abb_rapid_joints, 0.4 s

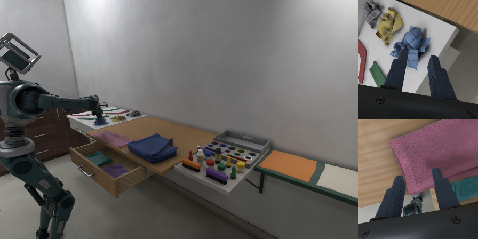R joints 77 6 -87 72 -111 90 68, 516 8 929, 11 -9 -99, -4 -100 8, 39. L joints 108 82 -131 136 18 -41 -169, 452 274 1002, 79 -18 -58, -61 -28 -74, 29. Torso joints 442. Base. Camera -163 -1512 1403, 71 64 -29, 67 -74 -1
T_ROB_R: MoveAbsJ [77.3,5.7,-86.6,71.8,-110.6,89.9,68.1], vmax, fine, tool0;
T_ROB_R: g_MoveTo 39.0;
T_ROB_L: MoveAbsJ [107.8,81.9,-131.5,135.6,17.9,-41.3,-169.1], vmax, fine, tool0;
T_ROB_L: g_MoveTo 29.3;
Set_torso [442.0];
Set_base [0.0,0.0,0.0];

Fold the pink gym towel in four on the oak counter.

T_ROB_R: MoveAbsJ [77.8,0.9,-87.7,66.3,-110.5,90.6,64.5], vmax, fine, tool0;
T_ROB_L: MoveAbsJ [108.3,83.7,-131.6,134.9,19.2,-39.6,-171.2], vmax, fine, tool0;
Set_base [0.1,0.0,0.0];
